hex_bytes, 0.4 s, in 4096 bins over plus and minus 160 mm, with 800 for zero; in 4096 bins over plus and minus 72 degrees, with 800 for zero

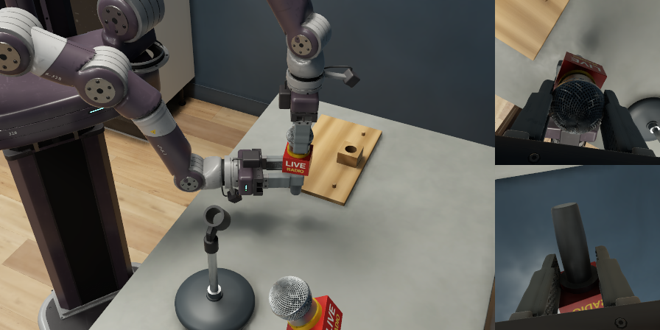R 101 789 888, 100 1 3, -3 -1 100, 40. L 103 699 887, -1 100 0, -3 0 -100, 51. Base. Camera 921, 0 66 75, 100 0 0

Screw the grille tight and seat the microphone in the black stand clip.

800800800800800800AEB7FB80A80080A7FC804569800800800
